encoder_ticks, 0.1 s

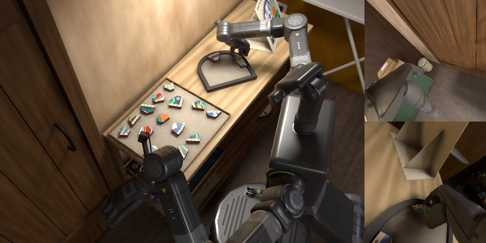R joints 120 79 -128 90 76 -107 147, 342 -595 40, -1 1 -100, -75 -66 0, 18, tips 15 22 125, 15 66 126, 6 44 69, -10 41 62, -22 40 56. L joints 131 64 -81 102 75 -115 66, 447 396 364, 0 0 -100, -76 -65 0, 96, tips 15 12 123, 21 -106 124, 4 -106 125, -13 -107 122, -28 -104 102. Torso joints 216. Base. Camera 189 665 1240, 20 -54 -82, -95 -33 -1
3413,2947,597,3068,2907,828,3718,18,15,22,125,15,66,126,6,44,69,-10,41,62,-22,40,56,3534,2776,1122,3204,2900,741,2800,96,15,12,123,21,-106,124,4,-106,125,-13,-107,122,-28,-104,102,216,0,0,2048

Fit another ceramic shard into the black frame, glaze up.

3414,2947,597,3066,2907,828,3716,19,15,21,125,15,67,126,6,44,69,-10,41,61,-21,40,56,3534,2776,1122,3204,2900,741,2800,96,15,12,123,21,-106,124,4,-106,125,-13,-107,122,-28,-104,102,216,0,0,2048
